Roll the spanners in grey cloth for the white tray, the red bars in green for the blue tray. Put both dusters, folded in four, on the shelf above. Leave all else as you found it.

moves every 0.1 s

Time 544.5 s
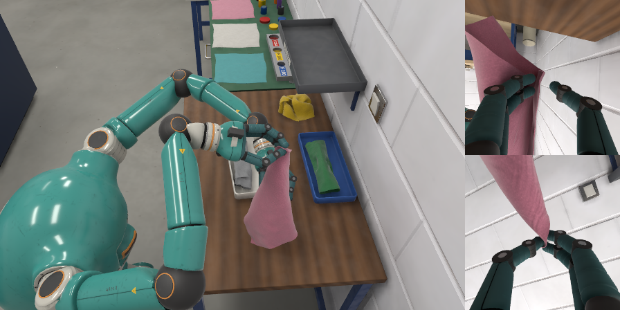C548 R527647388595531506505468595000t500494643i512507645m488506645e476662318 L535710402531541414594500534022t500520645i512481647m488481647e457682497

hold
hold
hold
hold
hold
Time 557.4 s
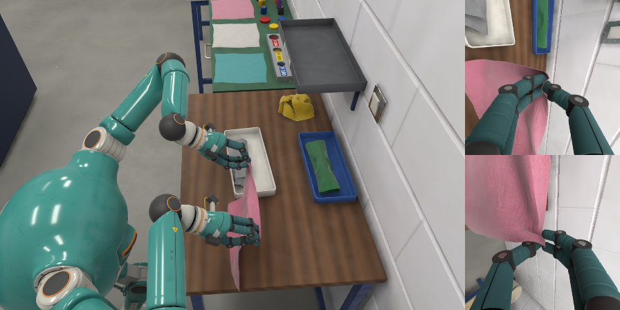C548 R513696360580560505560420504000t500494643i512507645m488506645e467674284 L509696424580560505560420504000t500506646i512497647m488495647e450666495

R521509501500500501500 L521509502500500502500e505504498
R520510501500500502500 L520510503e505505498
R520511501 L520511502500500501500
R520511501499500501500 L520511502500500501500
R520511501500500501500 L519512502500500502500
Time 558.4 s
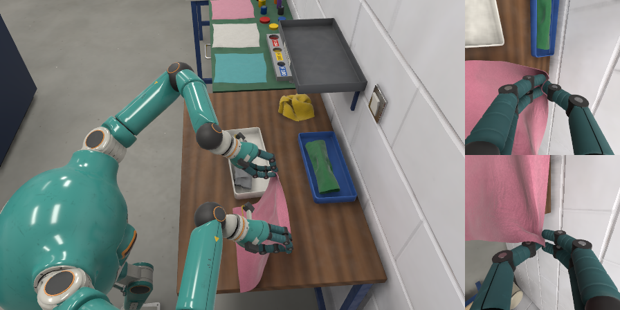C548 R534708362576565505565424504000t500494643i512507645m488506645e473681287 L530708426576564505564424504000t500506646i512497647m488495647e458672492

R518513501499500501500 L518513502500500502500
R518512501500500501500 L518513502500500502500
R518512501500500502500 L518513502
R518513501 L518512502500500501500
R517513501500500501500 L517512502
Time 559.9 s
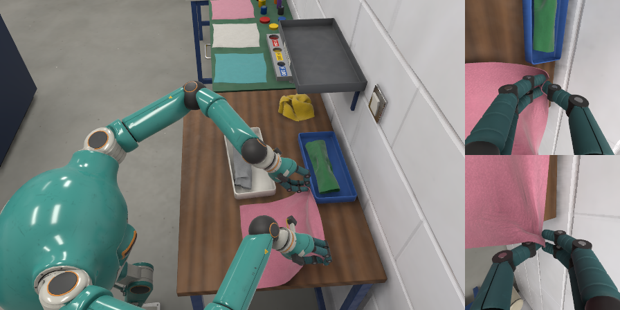C548 R560728363571570505570429504000t500494643i512507645m488506645e481692297 L556728428571570505570429504000t500506646i512497647m488495647e468684483

R506504500 L507505501
R502502500
hold
hold
hold
hold
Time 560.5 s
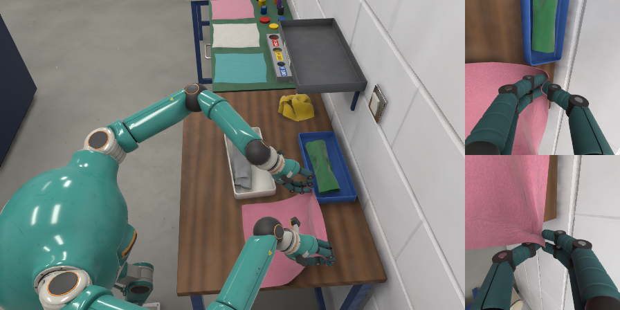C548 R563730363571570505570429504000t500494643i512507645m488506645e481693298 L559730428571570505570429504000t500506646i512497647m488495647e469685482

R498493500 L498494500
R496486499500500499500 L496487500500500499500
R494479499500500498500 L494479500500500498500
R492475499500500497500 L492475500500500497500
R492473499500500497500 L492472500500500497500
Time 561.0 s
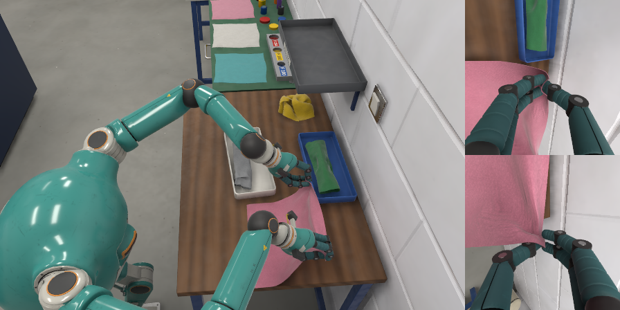C548 R560720363573568505568427504000t500494643i512507645m488506645e480690296 L556720428573568504568427504000t500506646i512497647m488495647e467682484

R493472499500500497500 L493472500500500497500e493484502
R493472500500500497500 L493472499501500497500e494486501
R494472499500500497500 L494472499501500497500e494487501
R496474499500500497500 L496474500500500497500e495490501
R497476500 L497476500
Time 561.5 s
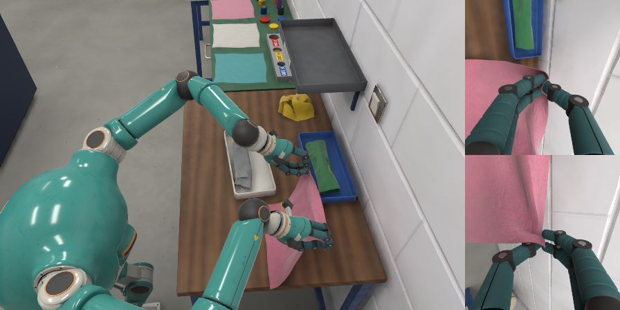C548 R557705363577564505564423504000t500494643i512507645m488506645e478684295 L553705427577564505564423504000t500505646i512497647m488495647e464675485

R498477500500500498500 L497478500500500498500
R499477500500500497500e496488500 L499477500
R499478500 L499477500501500498500
R499478500500501498500 L500477500500500497500
R500478500500500498500 L500478500500500497500
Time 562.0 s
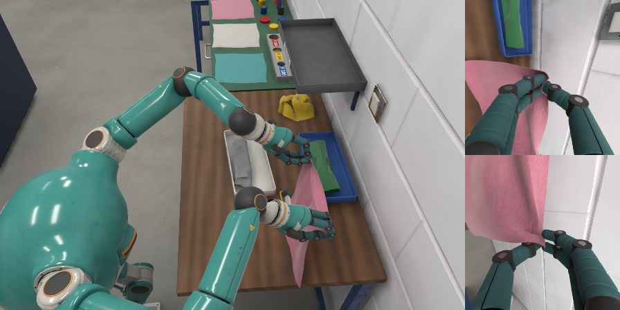C548 R556693363579561505561421504000t500494643i512507645m488506645e477678296 L552693427580560505560420504000t500505646i512497647m488495647e463671484

R500477500500500497500 L500478501500499498500
R500477500 L499477500500499498500
R499479500500500498500 L499479500500500498500
R495487499500500498500 L495487500501500498500
R491497498 L491497500
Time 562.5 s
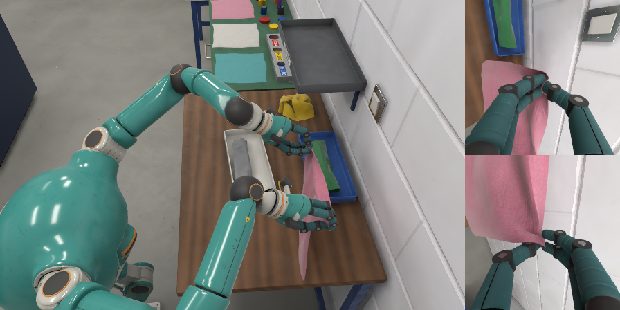C548 R556683363581558505558419504000t500494643i512507645m488506645e476675297 L551683427581558505558419504000t500505646i512497647m488495647e461667483

R489505499 L489504499500500499500
R489510499 L489509499
R489511499 L489511500e495500507
R488511499e496500492 L488511500
R487510499 L486510499
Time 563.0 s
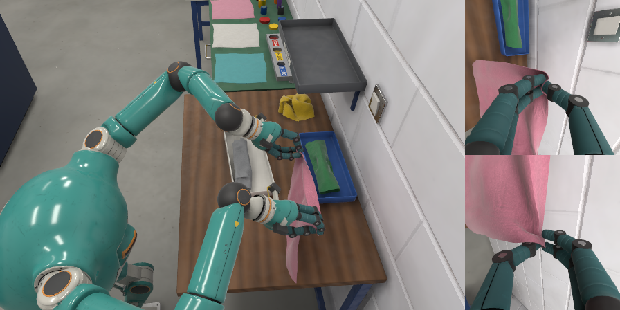C548 R549688363582558505557418504000t500494643i512507645m488506645e474676294 L544688427582557505557418504000t500505646i512497647m488495647e459667487

R485509498500500501500 L485510499500500501500
R483510498500500503500 L483510499500500503500
R481509498500500503500 L481509500500500504500
R479508498500500503500 L479508499500500504500
R479507498500500504500 L479507499500500503500
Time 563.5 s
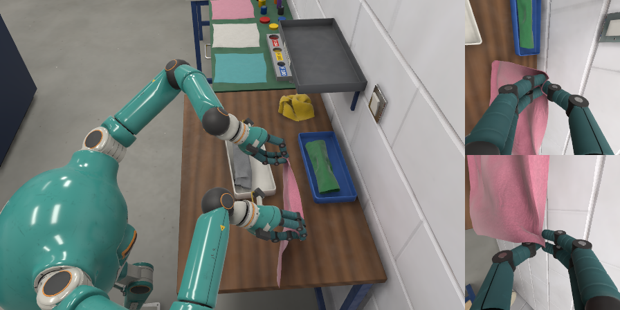C548 R539693362579561506561421504000t500494643i512507645m488506645e472676290 L534693426579561505561421503000t500505646i512497647m488495647e457668490

R479507498499500504500 L479506499500500503500
R479508498499500504500 L479507499500500504500
R479508498499501504500 L479508499500500504500
R479509498500501504500 L479509499500499504500e494496504
R480509498500500504500e495497494 L480509499499499504500
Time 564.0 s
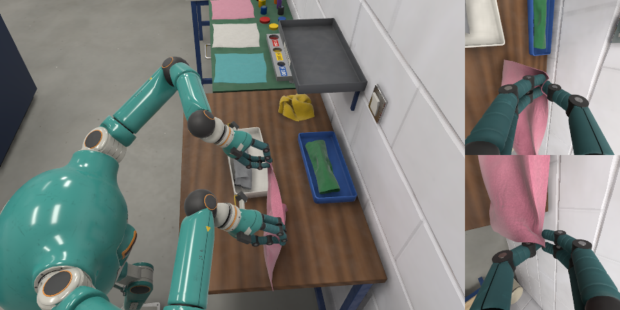C548 R527697361575566505566425504000t500494643i512507645m488506645e471676287 L523697425575566505566425504000t500506646i512497647m488495647e454667492

R481510498500500505500 L481510499499500505500
R481511498499500506500 L482511499500500506500
R482513498499500506500 L482514500500500506500
R483513498499500506500 L482514499500500506500
R483514498499500506500 L483513500500500506500
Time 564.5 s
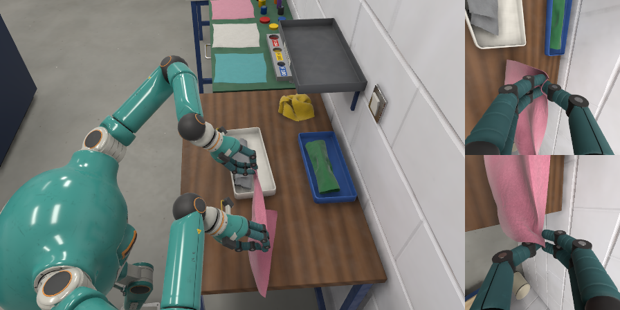C548 R517704360568573504573432505000t500494643i512507645m488506645e469676285 L513704425568573504573432504000t500506646i512497647m488495647e453667494

R482514498500500506500 L483513500500500507500
R483514498500501506500 L483514500500500507500
R483514498499501507500 L483514499499500506500
R483514498499500507500 L483514499499499506500
R484514498499500506500 L484514500500499506500
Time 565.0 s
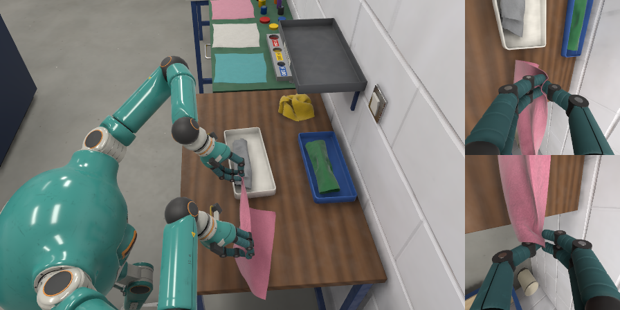C548 R507712360559581504581441505000t500493643i512507645m488506645e469677284 L503712424559581504580441505000t500506646i512497647m488495647e453668495

R485514498500500506500 L484514499500500506500
R485514498500500506500e498500498 L485515500500500506500
R486514498499500506500 L486515500500500506500
R486514499499500506500 L486515500500500506500e499500501
R486515499499500506500 L487514500499500506500
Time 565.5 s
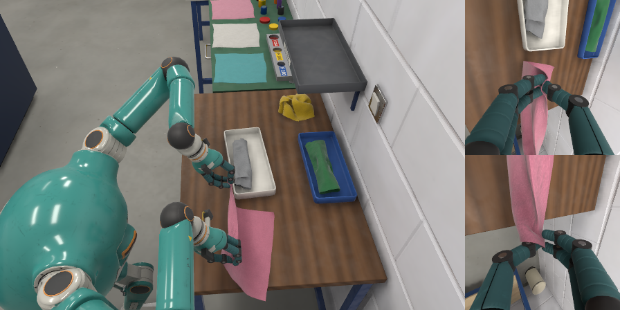C548 R499719359550586503586450506000t500493643i512507645m488506645e469678283 L495719424550586503586450505000t500506646i512497647m488495647e453669495

R486515498499500506500 L487514500499500506500
R487514498500500506500 L486515499500500506500
R487515498500500506500 L486515499500500506500
R486515498499500506500 L487514500500500506500
R487513499499500506500 L488513500500500506500
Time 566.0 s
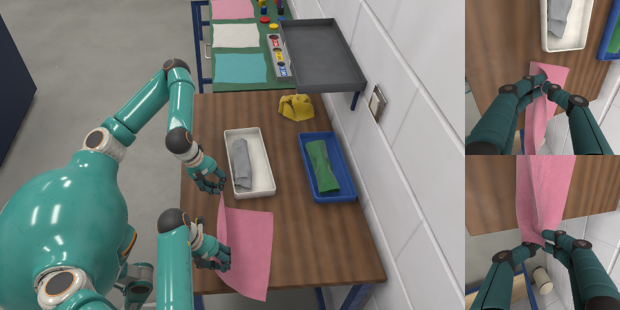C548 R491727359541591503591459506000t500493644i512507645m488506645e470680283 L487727423541591503591459505000t500506646i512497647m488495647e453671496

R490511499499500505500 L490512500500500505500
R494507499500500503500 L494507500
hold
L500501501500499501500
hold
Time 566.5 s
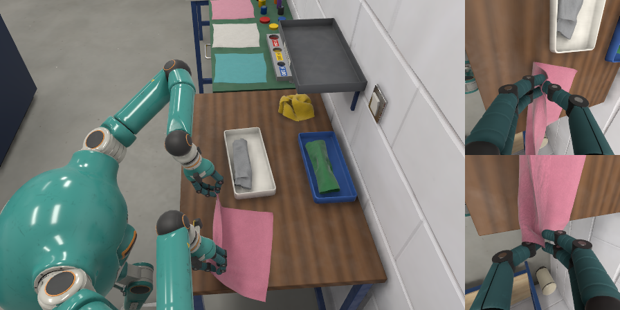C548 R489729359537593503592462506000t500493644i512507645m488506645e470681283 L485730423537593502592462506000t500506646i512497647m488495647e454672496

hold
hold
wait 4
R504501500500501499500 L507500500500501501500
R507501499500502498500 L513500499500502502500
R508502499499503497500 L517500499500503503500
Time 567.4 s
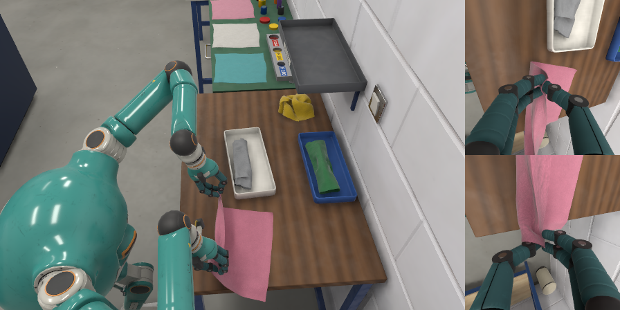C548 R491730358539592502592461504000t500493644i512507645m488506645e470682283 L488730423535594502593465504000t500506646i512497647m488495647e455673495

R509502499499504496500 L519500499500504504500
R509501500500503496500 L520500499500503504500
R509501499500503496500 L520500499500503503500e505501495
R509502499500503496500 L519500498500504503500
R509502499500503496500 L520500498500504503500
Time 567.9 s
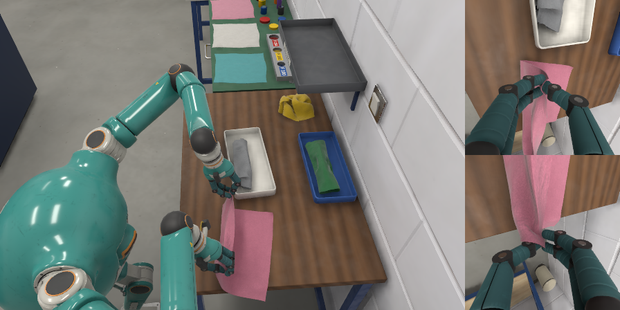C548 R495731358546589499589454499000t500493643i512507645m488506645e471682284 L498730422529596499596471498000t500506646i512497647m488495647e457674493

R509503499500503496500 L520502499500503504500
R509503499500504496500 L519503499500503504500
R509504499500503496500 L518505498500503504500
R510506499500502496500 L516506498501503504500
R511508498500502496500 L515507498501502504500
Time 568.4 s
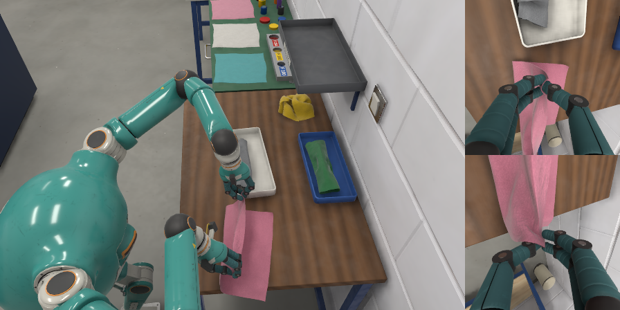C548 R501733357552586496585448494000t500493643i512507645m488506645e472684285 L508732421521598499597479492000t500506646i512497647m488495647e462677489

R511508498500502496500 L514508497500502504500
R510508498500502496500 L513509498500502504500
R509509498499502497500e502503502 L513510498501502504500
R509509498499502497500e502502503 L513510498501502504500
R509508499500502496500 L513510497500502504500
